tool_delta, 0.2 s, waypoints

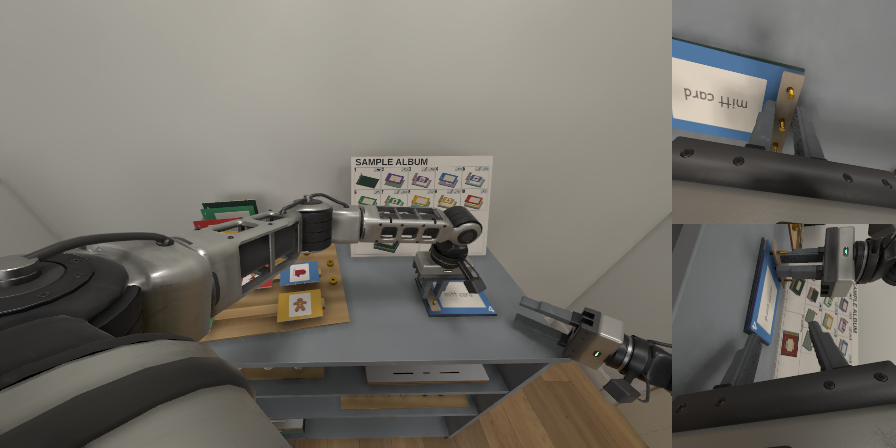R 403 439 268, -69 21 70, -28 -96 1, 56. L 236 472 341, 0 100 0, -100 0 -1, 21. Base. Camera 504, 0 60 80, 100 0 0

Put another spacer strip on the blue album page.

R499500501500500500500 L500500510500499501497
